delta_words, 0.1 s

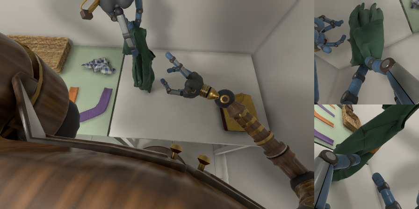R 49 605 424, -85 13 51, 51 -2 86, 44, tips 0 -32 179, 146 0 158, 0 32 179, -146 0 158. L -87 362 478, 21 96 19, -97 23 -6, 0, tips 0 8 180, 115 0 177, -4 -11 183, -115 0 177. Base. Camera 871, 0 91 41, 100 0 0

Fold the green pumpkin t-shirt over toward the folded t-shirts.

R left 17 up 5 near 9 tipaway 1 cw 5 tipleft 2t500500500i500500500m500500500r500500500 L right 0t500472481i500500500m504543469r499500500 B500500500
